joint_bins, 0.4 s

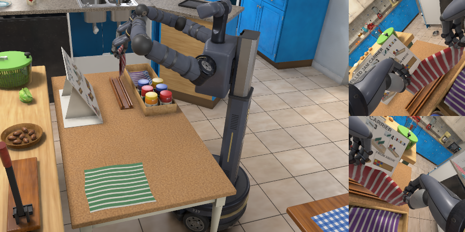R joints 96 24 -71 83 76 -79 34, 616 -31 249, -2 7 -100, 90 44 1, 0, tips 15 43 122, 21 55 125, 4 54 124, -12 51 122, -27 52 109. L joints 126 36 -107 106 82 -80 88, 553 127 247, 3 -7 -100, -96 -28 -1, 0, tips 16 -46 121, 21 -58 125, 4 -57 124, -12 -54 121, -27 -57 109. Torso joints 584. Base. Camera -354 1826 1035, 27 -81 -52, -94 -35 5

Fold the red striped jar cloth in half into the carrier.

121 125 136 95 147 137 63 0 128 128 128 128 128 128 128 128 128 128 128 128 128 128 128 126 103 126 118 131 108 170 0 128 128 128 128 128 128 128 128 128 128 128 128 128 128 128 128 128 128 128
